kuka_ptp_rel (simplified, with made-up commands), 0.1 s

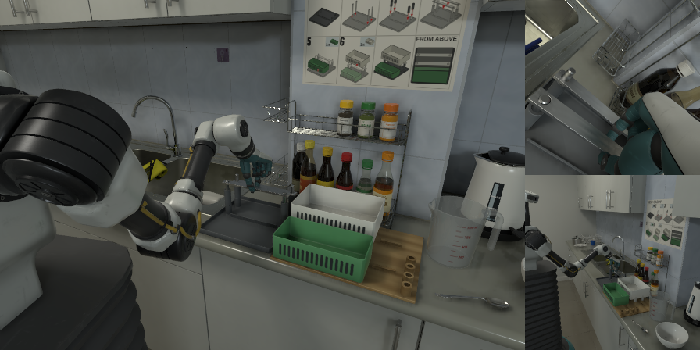R joints 38 -6 84 -19 -86 10, 604 -234 968, -3 -9 -100, 97 -26 0, 6, tips 15 32 124, 15 62 125, 7 45 63, -10 42 56, -22 42 51. Torso joints 379. Base. Camera -266 -457 1376, 90 21 -38, 22 -98 -1

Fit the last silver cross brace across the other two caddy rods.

PTP_REL {A1 -0.32, A2 0.09, A3 -0.40, A4 0.28, A5 0.55, A6 0.29}
GRIP(0.0)
